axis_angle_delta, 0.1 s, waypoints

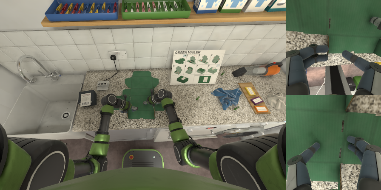R 526 -69 21, 28 1 -96, 15 -99 3, 71, tips 0 -44 145, 12 43 146, -12 46 145. L 436 103 64, 9 -13 -99, -2 -99 13, 31, tips 0 29 130, 12 -19 126, -12 -19 124. Base. Head 0 60. Camera 95 2 896, 50 0 -86, 0 -100 0

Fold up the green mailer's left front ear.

right position: -0.5 -0.2 -1.5; rotation: -0.60 0.80 -0.07 1.3; gripper: 7.0; thumb: 0.0 0.1 0.1; index: 0.0 0.0 0.0; middle: 0.0 -0.3 0.1
left position: -0.1 -4.0 -2.1; rotation: -0.99 0.09 0.05 0.7; gripper: 3.3; thumb: 0.0 0.0 0.0; index: 0.0 -0.3 0.4; middle: 0.0 -0.3 0.6
base: 0.0 0.0 0.0
head: -0.6 -0.1
